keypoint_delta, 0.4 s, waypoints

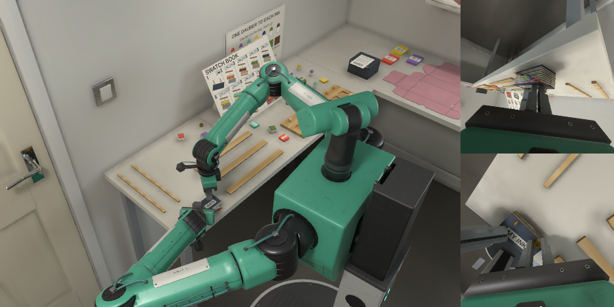R -81 1202 1082, 0 100 -1, -21 1 98, 16. L -104 1202 1011, 7 61 79, -100 1 9, 4. Base. Camera 2055, 0 68 74, 100 0 0

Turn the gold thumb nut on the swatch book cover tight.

R500502500474500512527499488 L500502500495502500504502499 B500500500
